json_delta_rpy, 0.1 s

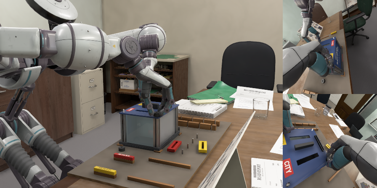R 725 -114 916, -1 0 -100, 81 59 -1, 15, tips 20 40 153, 34 75 155, 9 75 154. L 587 79 916, 1 1 -100, -41 91 0, 16, tips 22 -39 153, 34 -75 155, 9 -75 154. Base. Camera 1178 -1154 1223, -43 88 -21, 90 44 -1

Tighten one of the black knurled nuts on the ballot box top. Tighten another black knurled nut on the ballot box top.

{"right": {"rotation": {"roll": 0.2, "pitch": 0.0, "yaw": -7.0}, "grip": 0.00}, "left": {"position": {"x": 0.1, "y": 0.3, "z": 0.2}, "rotation": {"roll": 0.0, "pitch": 0.0, "yaw": -7.0}, "grip": 0.01}}
